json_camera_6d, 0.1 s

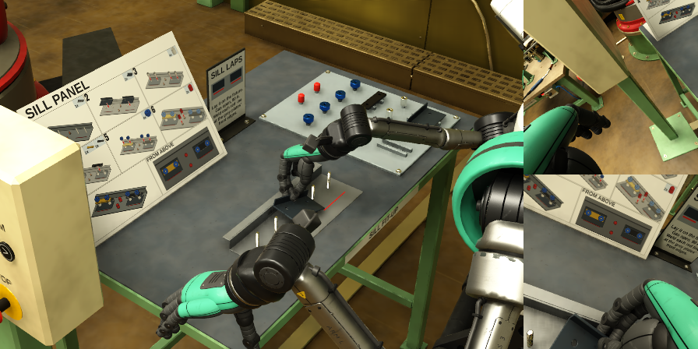R 61 40 1645, -17 88 44, -70 -42 58, 0, tips 15 40 124, 24 52 125, 4 52 124, -10 40 63, -21 39 57. L -60 214 1069, -1 81 59, 88 28 -38, 96, tips 15 12 123, 21 -106 124, 4 -106 125, -13 -107 122, -28 -104 102. Base. Camera 1029, 1 -81 -59
{"right": {"position": [0.061, 0.040, 1.645], "rotation": [-0.691, 0.212, -0.691, -0.703, -0.418, 0.575], "gripper": 0.000, "thumb": [0.015, 0.040, 0.124], "index": [0.024, 0.052, 0.125], "middle": [0.004, 0.052, 0.124], "ring": [-0.010, 0.040, 0.063], "little": [-0.021, 0.039, 0.057]}, "left": {"position": [-0.060, 0.214, 1.069], "rotation": [0.473, -0.515, 0.715, 0.881, 0.283, -0.380], "gripper": 0.096, "thumb": [0.015, 0.012, 0.123], "index": [0.021, -0.106, 0.124], "middle": [0.004, -0.106, 0.125], "ring": [-0.013, -0.107, 0.122], "little": [-0.028, -0.104, 0.102]}, "base": [0.000, 0.000, 0.000]}

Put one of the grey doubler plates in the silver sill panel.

{"right": {"position": [0.057, 0.029, 1.631], "rotation": [-0.656, 0.333, -0.677, -0.750, -0.392, 0.533], "gripper": 0.000, "thumb": [0.018, 0.064, 0.113], "index": [0.021, 0.041, 0.120], "middle": [0.005, 0.041, 0.119], "ring": [-0.010, 0.040, 0.061], "little": [-0.020, 0.039, 0.055]}, "left": {"position": [-0.060, 0.214, 1.069], "rotation": [0.473, -0.515, 0.714, 0.881, 0.283, -0.379], "gripper": 0.096, "thumb": [0.015, 0.012, 0.123], "index": [0.021, -0.106, 0.124], "middle": [0.004, -0.106, 0.125], "ring": [-0.013, -0.107, 0.122], "little": [-0.028, -0.104, 0.102]}, "base": [0.000, 0.000, 0.000]}
